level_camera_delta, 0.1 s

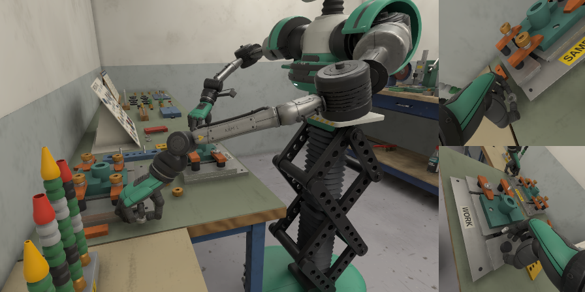R -72 320 1016, -3 100 -4, -50 -5 -86, 35, tips 15 21 124, 24 72 126, 6 72 125, -10 40 66, -22 39 59. L -185 372 526, -1 100 0, 99 1 17, 10, tips 18 -29 106, 18 -64 108, 6 -44 66, -10 -40 58, -21 -40 53. Base. Camera 381, 0 33 94, 100 1 0

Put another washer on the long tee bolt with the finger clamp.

R500468502500501500501t500499500i500501500m500502500r500500500l500499499 L500461501500500500490t501495498i501506497m500500497r500499498l500499498 B500500500
